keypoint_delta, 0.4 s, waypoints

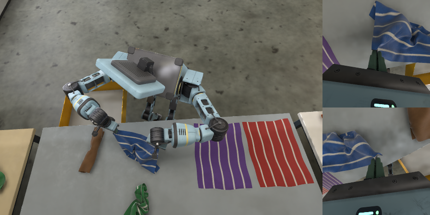R -340 1043 366, 16 99 -6, -90 17 39, 2. L -74 1044 269, -5 100 2, -92 -6 38, 2. Base. Camera 2000, -4 89 45, 100 5 0

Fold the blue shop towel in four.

R496431505493501507500499502 L509430502494499503486500508 B500500500
